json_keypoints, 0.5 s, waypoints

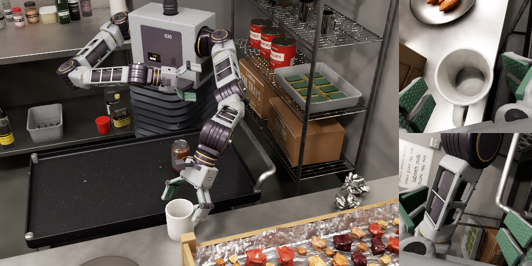R 297 291 177, -52 83 -19, 10 -16 -98, 112. L 834 542 83, 56 -16 -81, -26 -96 1, 110. Camera 1596 1050 951, -72 -42 -55, -49 87 -2
{"right": {"points": [359.3, 190.9, 198.9, 289.9, 301.0, 241.4, 303.3, 280.5, 111.8]}, "left": {"points": [767.1, 561.7, 181.1, 816.8, 479.6, 84.0, 851.2, 605.2, 82.8]}}

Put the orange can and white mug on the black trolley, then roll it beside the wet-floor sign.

{"right": {"points": [358.7, 191.1, 199.1, 289.2, 301.2, 241.6, 302.7, 280.7, 111.9]}, "left": {"points": [787.0, 556.9, 153.5, 837.5, 475.5, 56.1, 871.5, 601.2, 55.7]}}
